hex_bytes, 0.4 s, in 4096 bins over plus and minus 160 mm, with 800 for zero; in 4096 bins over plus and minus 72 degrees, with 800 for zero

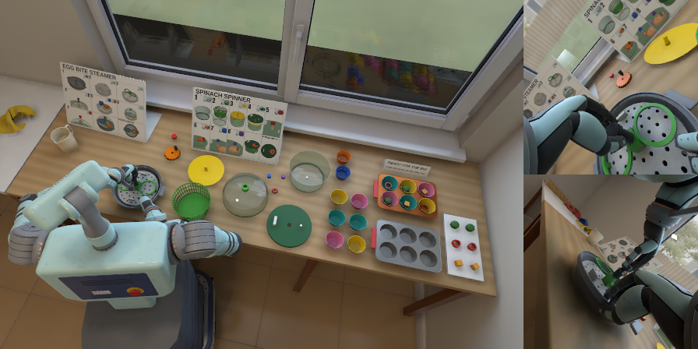R -450 1315 627, -22 91 36, -46 -42 78, 3, tips 13 32 104, 19 47 105, 4 49 104. L -500 1252 714, -2 100 2, -17 2 -99, 20, tips 13 -23 104, 17 -55 105, 3 -56 105. Base. Camera 1354, 3 86 51, 100 -3 0

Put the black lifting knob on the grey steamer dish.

808803801800800800FFF8008008008008008008008008007FD82280780681ED5BEF0800800800800800800800800800800800800
